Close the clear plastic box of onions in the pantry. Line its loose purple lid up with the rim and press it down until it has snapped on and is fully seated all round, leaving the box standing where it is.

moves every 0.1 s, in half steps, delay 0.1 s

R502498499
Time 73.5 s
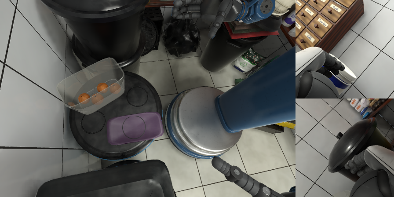C569 R544588355428505431431496572136t521485675i530648677m506649678r482650673l460647646e636524456 L534572223406507534535525590136t521515675i530352677m506351678r482350673l460353646e703543227

R500502488505500502500t500503501i500497501m500496500r500496500l500497501
R499508473514502504500t500507501i500493501m500493500r500493500l500495503 L501498497
R499516453521506504500t500510501i500490501m500490500r500491500l500493504
R499522436529506507500t500510500i500490500m500490500r500490500
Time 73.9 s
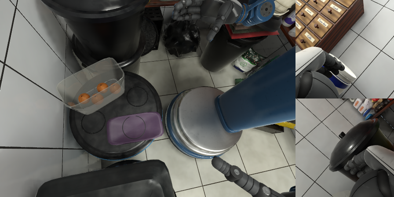C569 R544591350427509433432488573127t521492677i530640678m506642678r482642673l460642649e639529452 L534572223406507534535525590136t521515675i530352677m506351678r482350673l460353646e703543227

R499524425534506508500t500510500i500491500m500490500r500490500l501494503
R498524423536506507500t500510500i500491500m500490500r500490500l501494503
R498526423536508507500t500510500i500490500m500489500r500490500l500492503e521552427
R499526425536508507500t500510500i500490500m500489500r500489500l500492503
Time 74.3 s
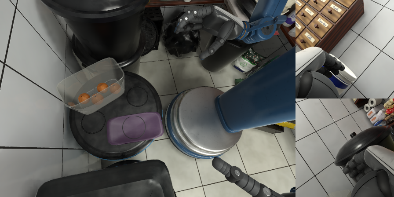C569 R543597334422522441438465570101t521505677i530627678m506628678r482629673l461633653e645541435 L534572222406507534535525590136t521515675i530352677m506351678r482350673l460353646e703543227

R498526423536506507500t500511500i500490500m500490500r500489500l500493502
R498526423536506507500t500511500i500490500m500490500r500490500l500492501
R498528423536506507500t500510500i500490500m500490500r500490500l500491501
R499528425535506506500t500510500i500489500m500489500r500490500l500491500
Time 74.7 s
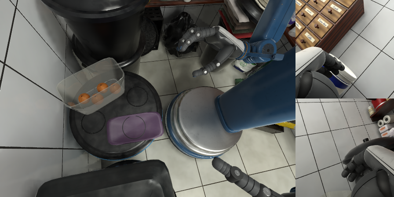C569 R542604317417532454444443560073t521519677i530614678m506614678r482615673l461621655e648551417 L534572222406507534535525590136t521515675i530352677m506351678r482350673l460353646e703543227

R496528424535506506500t500509500i500489500m500489500r500489500l500490500e499536420
R496528424536504507500t500509500i500489500m500489500r500489500l500490500
R498528423536504507500t500509500i500494500m500490500r500489500l500490500
R499528425535506506500t500509500i500494500m500495500r500495500l500490500
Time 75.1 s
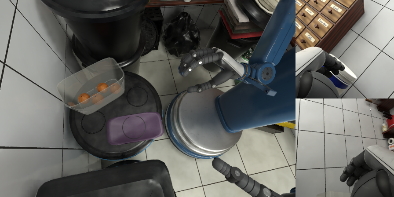C569 R541609303413537466450427547051t521529677i530601678m506601678r482602673l461610655e648557403 L534572222406507534535525590136t521515675i530352677m506351678r482350673l460353646e703543227

R498530423535506506500t500503500i500495500m500496500r500496500l500495500
R498530423535506506500t500503500l500495500e475522418
R498530423535506506500t500504499i500496499l500496500e453524428
R495530425535504506500t501517496i500490497m500495498e455522424
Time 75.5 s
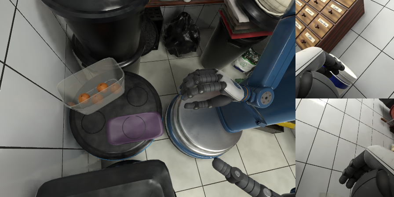C569 R541617285409539484458413525037t521536676i530595678m506596678r482596673l461600655e643564378 L534572222406507534535525590136t521515675i530352677m506351678r482350673l460353646e703543227

R494532428533504507500t500501500i501500500m500499500e455518424
R498530430532504505500t500505499i500498500m500498500e450514427
R497524442527504503500t499493502i500505501m500502501e452510440
R497518458522502502500e460506458
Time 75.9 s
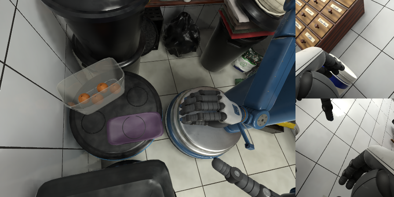C569 R540623270407536498464407505028t522543675i530592677m506593678r482596673l461599655e632567361 L534572222406507534535525590136t521515675i530352677m506351678r482350673l460353646e703543227

R500512479512500500500e473504481
R500504496503500498500e488502500
hold
hold
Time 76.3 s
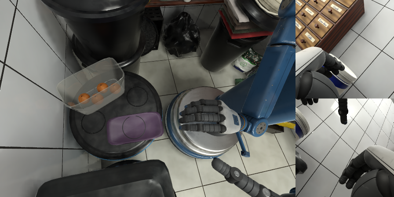C569 R539624267407536501464407500035t521538677i530595678m506595678r482596673l461599655e628568359 L534572222406507534535525590136t521515675i530352677m506351678r482350673l460353646e703543227

hold
hold
R501498502
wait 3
R501500502
R501504502e500506500 Le502506503
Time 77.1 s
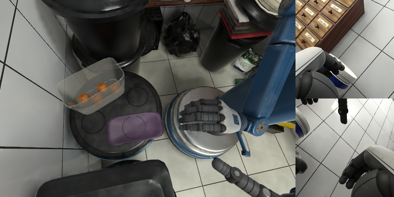C569 R540624267407536500464407500035t521538677i530595678m506595678r482596673l461599655e628568359 L534572222406507534535525590136t521515675i530352677m506351678r482350673l460353646e703543227

R501510502e501512502 Le503510505
R499516503e501518502 Le506514506
R499518503e500520500 L502496503e507516508
R501522502e500526500 Le509520511
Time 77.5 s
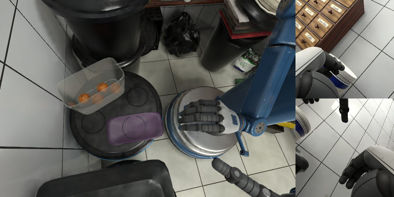C569 R540627267407536500464407500035t521538677i530595678m506595678r482596673l461599655e629571359 L534572222406507534535525590136t521515675i530352677m506351678r482350673l460353646e705546228

R501526502e500530500 Le508524514
R501530502e500532500 Le508528514
R501532502e500536500 Le507530517
R501536502e501538502 Le506534519
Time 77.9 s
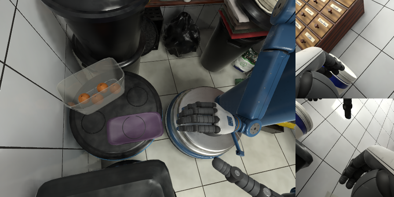C569 R540634267407536500464407500035t521538677i530595678m506595678r482596673l461599655e628578359 L534572222406507534535525590136t521515675i530352677m506351678r482350673l460353646e706552232

R501538502e501540502 Le508538523
R501540502e500542500 Le506538524
R501542502e500542500 Le506538527
R501542502e499542498 Le504540528
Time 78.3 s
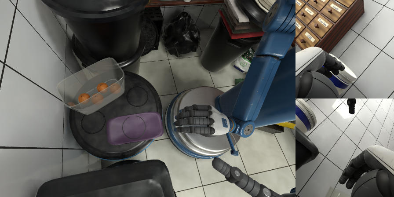C569 R540643267407536500464407500035t521538677i530595678m506595678r482596673l461599655e628587359 L534572222406507534535525590136t521515675i530352677m506351678r482350673l460353646e708560238

R500544500e499542498 L499496503e502540529
R500544500e499542498 Le501542531
R501542502e500542500 Le499542535
R501540502e501542502 Le499542535
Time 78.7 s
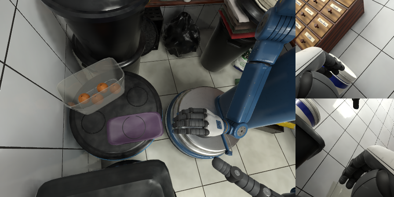C569 R540653267407536500464407500035t521538677i530595678m506595678r482596673l461599655e628596359 L534572222406507534535525590136t521515675i530352677m506351678r482350673l460353646e708569245

R501540502e501542502 Le497542536
R501538502e502542503 Le495544540
R501536502e503542505 Le492544543
R501532502e503538505 L501498502e492542539
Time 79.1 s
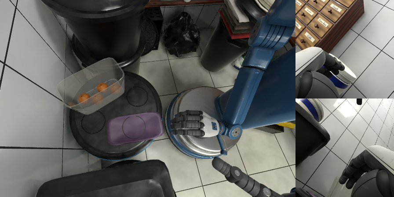C569 R540661267407536500464407500035t521538677i530595678m506595678r482596673l461599655e628606359 L534572222406507534535525590136t521515675i530352677m506351678r482350673l460353646e707579254

R499528503e501532502 Le491536533
R500524500e500526500 Le491530525
R500522500e500522500 Le493524520
R500518500e500518500 L501500502e494520517
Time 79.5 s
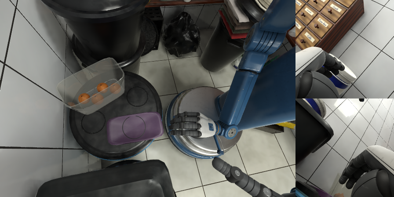C569 R540668267407536500464407500035t521538677i530595678m506595678r482596673l461599655e628612359 L534572222406507534535525590136t521515675i530352677m506351678r482350673l460353646e705585261

R501514502e501514502 Le496514514
R501508502e501510502
Re501504502
hold
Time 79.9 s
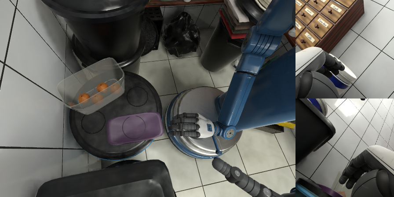C569 R540670267407536500464407500035t521538677i530595678m506595678r482596673l461599655e629614359 L534572222406507534535525590136t521515675i530352677m506351678r482350673l460353646e704588263

hold
hold
hold
R487504501499500507500e470504492
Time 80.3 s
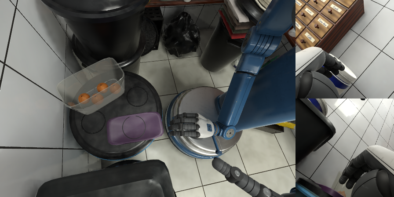C569 R540670267407536500464407500035t521538677i530595678m506595678r482596673l461599655e629614359 L534572222406507534535525590136t521515675i530352677m506351678r482350673l460353646e704588263

R473510501500500512500e442506482
R463510500501500513500e431506479 L499500503
R462508501500500512500e434504480
R463504500e443502488
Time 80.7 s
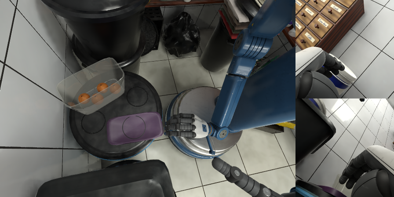C569 R534672267404528500472404500035t521538677i530595678m506595678r482596673l461599655e619615356 L534572222406507534535525590136t521515675i530352677m506351678r482350673l460353646e704588263

R468502500e455500498
R473500501500500500500e464500502
R476500502e471500502
R485498502
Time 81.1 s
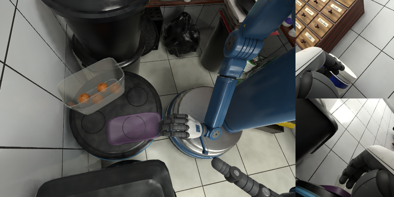C569 R526672267403525500475403500035t521538677i530595678m506595678r482596673l461599655e607615354 L534572222406507534535525590136t521515675i530352677m506351678r482350673l460353646e704588263

hold
hold
Rt500502500m500498500r500498500l500498500
Rt500505500i500496500m500495500r500495500l500495500
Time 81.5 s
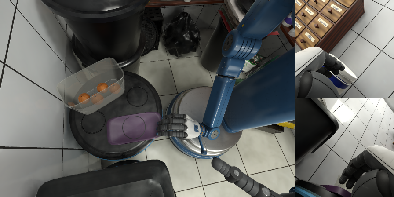C569 R526672267403526500474403500035t521539677i530595678m506595678r482596673l461598655e606615354 L534572222406507534535525590136t521515675i530352677m506351678r482350673l460353646e704588263

Rt500505500m500495500r500495500l500495500
Rt500505500i500496500m500495500r500495500l500495500
Rt500504500i500496500m500495500r500495500l500495500
Rt500504500i500496500m500495500r500495500l500495500
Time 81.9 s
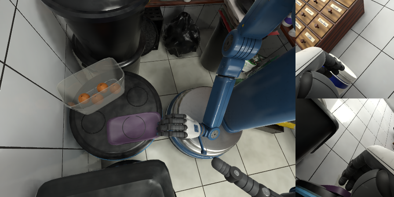C569 R526672267403526500474403500022t521545677i530590678m506588678r482589673l461591655e606615354 L534572222406507534535525590136t521515675i530352677m506351678r482350673l460353646e704588263

Rt500504500i500496500m500495500r500495500l500494500
Rt500505500i500496500m500495500r500495500l500494500
R499498503t500505500i500496500m500495500r500495500l500494500
Rt500500499i500496500m500500499r500495500l500494500
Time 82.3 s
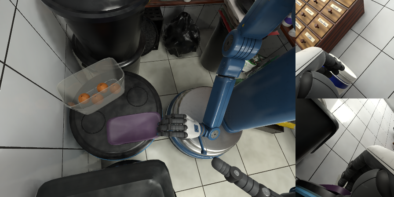C569 R526672267403526500474403500015t521547677i530584678m506583679r482582673l461583655e606615354 L534572222406507534535525590136t521515675i530352677m506351678r482350673l460353646e704588263

Rt500500499i500496500r500495500l500494500
Rt500503499i500501500m500498499r500499500l500497500
Rt501521494i499494497m500494498r500497499l501501500
Rt504538486i499485494m500490496r500495498
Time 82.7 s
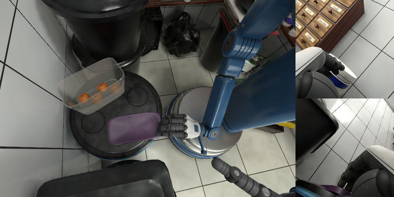C569 R526672267403526500474403500013t522547677i530582677m506582678r482580673l461579655e606615354 L534572222406507534535525590136t521515675i530352677m506351678r482350673l460353646e704588263

Rt505548478i499478491m501487494r501493497
Rt505546479
Rm501486494r501492497
Ri498478491r501493497
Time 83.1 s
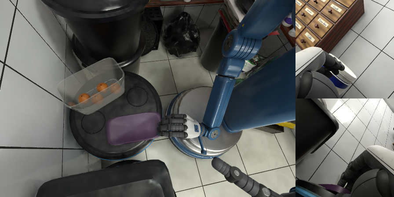C569 R526672267403525500475403500010t522550676i530582677m506582677r482580673l461580655e606615354 L534572222406507534535525590136t521515675i530352677m506351678r482350673l460353646e704588263

hold
R499496503
R499478503499500507500e485500506
R499456503500500516500e477500513
R498432508498498522500e476502532
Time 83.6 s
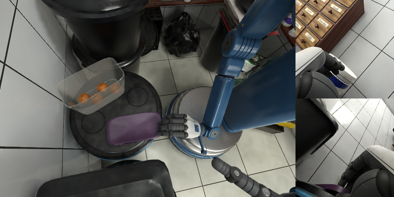C569 R526669267402521500479402499009t522552676i529583678m506581678r483579672l461580655e603615356 L534572222406507534535525590136t521515675i530352677m506351678r482350673l460353646e704588263

R496416514499494523500t503541481i499475490e475502553
R495404524502488524500t503538482i499472488m500486493e468500582
R493398532502484524500e461498602
R489394538504482523500t503534484e454492610
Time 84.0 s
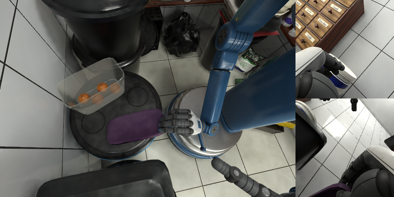C569 R524650270400505494495400497001t522559674i528585678m505579677r483575671l461580655e597616373 L534572222406507534535525590136t521515675i530352677m506351678r482350673l460353646e704588263

R487394539504480523500e450484608
R488394541504480523500t503530486i501471488r500499500l500499500e446478601
R490394540504482523500e444472596
R485396543504482523500e442466592
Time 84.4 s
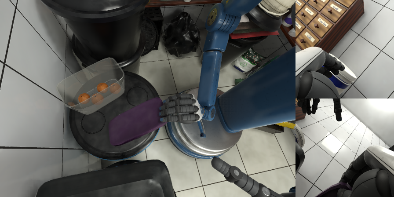C569 R522627278402492481510401493000t523561673i533583678m505578676r483575671l461580655e587611396 L534572222406507534535525590136t521515675i530352677m506351678r482350673l460353646e704588263

R479400548502480524500i494474489m502489495r500496498e439458591
R469416563501480522500e438450594
R457434579501482518500e441444595
R447460589501486513500t500529486i496471487e450444587
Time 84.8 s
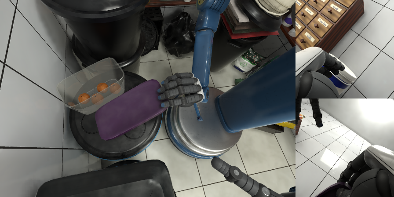C569 R517607289407480468524403492000t524562673i531583678m506577676r483574671l461579655e575601417 L534572222406507534535525590136t521515675i530352677m506351678r482350673l460353646e704588263

R441482595499488507500e462446576
R439496596498490505500t500528487m500489494r500499500e470448565
R438502594497492504500t499527488e474452556
R440504589498494501500e477456549
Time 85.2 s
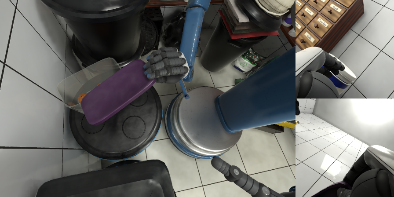C569 R504604309412477459528404494000t523563673i522583677m506577676r483572670l461579655e568589432 L534572222406507534535525590136t521515675i530352677m506351678r482350673l460353646e704588263

R445502581500494500500t499526488i506470487r500499500
R458502565500496500500
R473500545498498501500
R487498521t498526488
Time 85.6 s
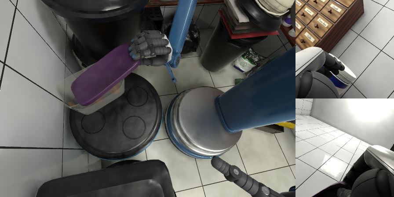C569 R493605325414477454528404496000t523563673i522583677m505577676r483572670l461579655e565582440 L534572223406507534535525590136t521515675i530352677m506351678r482350673l460353646e704588263

Rt496521490i506472487m501491495r500501501
Rt497525488i505469486m501489494
Rt495520492i502474489m501490495
Rt491514495i497481493m501492496
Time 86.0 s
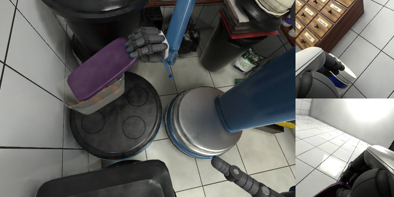C569 R492605327414476455529404496000t526561673i532581678m506577676r482575672l461579655e566582440 L534572222406507534535525590136t521515675i530352677m506351678r482350673l460353646e704588263

Rt490514494i496481492
R503498498r501497498
hold
R503498496
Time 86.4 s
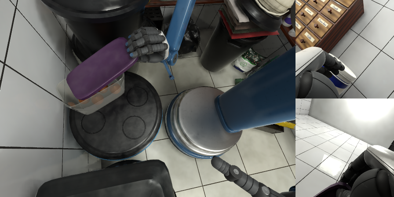C569 R492605327414476455528404496000t524561673i529581678m506577676r483575672l461579655e566582440 L534572223406507534535525590136t521515675i530352677m506351678r482350673l460353646e704588263

Rt491514494i500480491r500496498
hold
hold
R490516503504500503500
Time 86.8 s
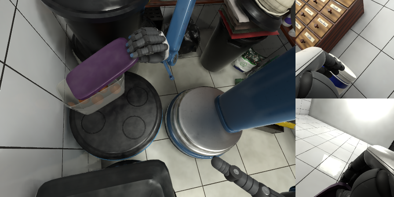C569 R492605326414476455528404496000t524560674i530581677m506577676r482574672l461579655e566582440 L534572222406507534535525590136t521515675i530352677m506351678r482350673l460353646e704588263

R478534505506500503500
R473544506506502503500m500492496r501495498e486512476
R480544505505502504500t491518493i498479491m500491495r501494497
R488540502t491523490i498476489m500490494
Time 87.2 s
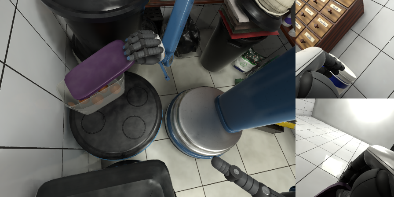C569 R487613328414476455531405493000t524560674i530581677m506577676r482574671l461579655e563584435 L534572222406507534535525590136t521515675i530352677m506351678r482350673l460353646e704588263

R496534500502502499500t492527488i498474488m501489494
R502532499r501494497
R502532499i499473487
R502532499t492520492i501475489m501491496r501495498
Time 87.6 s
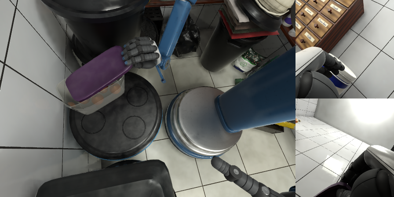C569 R486620328414475455531405492000t524561673i528581677m506577676r482573671l461579655e564587432 L534572222406507534535525590136t521515675i530352677m506351678r482350673l460353646e704587263

R502532499t492515494i501479491m500493496r501496498
R502532499t492518493i500479491m500492496e496512481
R502528499t494516494i498485494m500494497r501496498
R501516497t499506498i501495499m501498500r500499500
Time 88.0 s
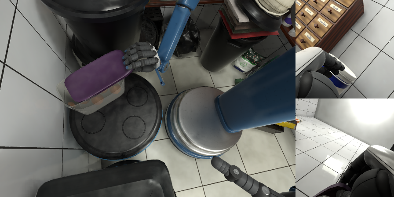C569 R486628328414475455532406492000t522557675i530580677m506576676r483573671l461579655e564591426 L534572222406507534535525590136t521515675i530352677m506351678r482350673l460353646e704588263

Rt501501499i501500500m501501500r500501500
Ri501501500l500501500
R503498501t500501499m500501500r500502500l500502500
Ri500501499m500501500l500502500
